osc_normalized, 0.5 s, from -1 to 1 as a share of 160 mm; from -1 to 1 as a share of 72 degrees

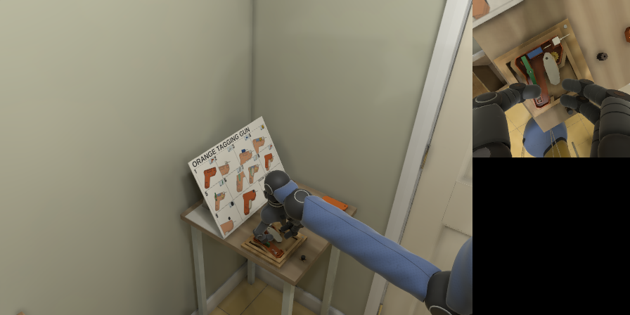R 603 -616 56, 0 -18 -98, -77 -63 12, 33, tips 0 -29 159, 15 27 160, -15 26 160. Base. Camera 372 378 1056, 30 -78 -56, -94 -35 -1

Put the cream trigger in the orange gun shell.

[0.015, -0.027, -0.002, -0.018, -0.023, 0.060, 0.57, 0.000, 0.000, 0.000, 0.000, 0.000, 0.000, 0.000, 0.000, 0.000, 0.000, 0.000, 0.000]
